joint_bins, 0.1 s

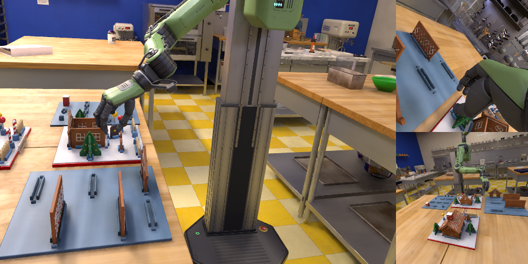R joints -4 49 90 -75 68, 415 -583 133, -7 -26 -96, 45 -87 20, 27, tips 15 26 124, 24 68 125, 6 68 125, -10 40 66. Torso joints 921. Base. Camera 1296 -544 471, -91 21 -36, 20 98 8

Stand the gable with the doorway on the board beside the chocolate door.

136 124 125 119 134 72 128 128 128 128 128 128 128 128 128 128 128 128 128 128 128 128
